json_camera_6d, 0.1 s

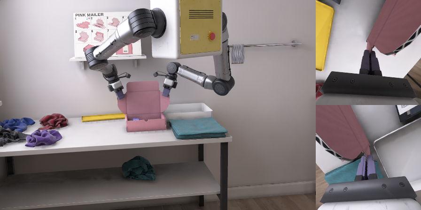R 47 -66 2233, -30 91 27, 18 -22 96, 2. L -226 -51 2201, 34 88 34, 41 19 -89, 2. Base. Camera 591, -3 -98 -21
{"right": {"position": [0.047, -0.066, 2.233], "rotation": [-0.935, -0.340, 0.098, 0.180, -0.219, 0.959], "gripper": 0.002}, "left": {"position": [-0.226, -0.051, 2.201], "rotation": [0.845, -0.443, 0.301, 0.414, 0.185, -0.891], "gripper": 0.002}, "base": [0.000, 0.000, 0.000]}

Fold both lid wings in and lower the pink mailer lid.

{"right": {"position": [0.045, -0.065, 2.226], "rotation": [-0.892, -0.386, 0.237, 0.339, -0.223, 0.914], "gripper": 0.004}, "left": {"position": [-0.223, -0.050, 2.194], "rotation": [0.770, -0.473, 0.429, 0.559, 0.175, -0.811], "gripper": 0.003}, "base": [0.000, 0.000, 0.000]}
